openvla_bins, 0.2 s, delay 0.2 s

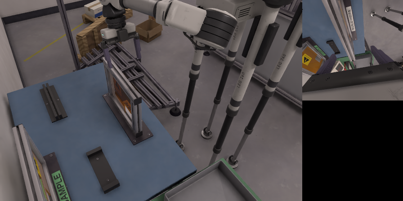R -97 -149 857, 16 86 48, 86 -36 37, 106. Base. Camera 823, 1 -69 -72

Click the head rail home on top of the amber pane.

129 126 127 128 128 128 255 128 128 128
